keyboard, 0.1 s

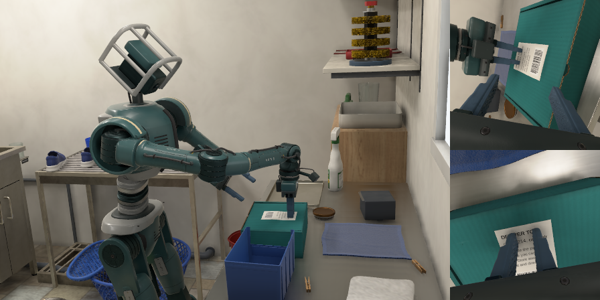R 187 616 1577, 0 100 0, -21 0 -98, 22. L 42 546 1646, 76 53 -38, -52 84 13, 71. Base. Camera 1598, -1 24 97, 100 6 0

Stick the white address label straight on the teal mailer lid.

L> z6
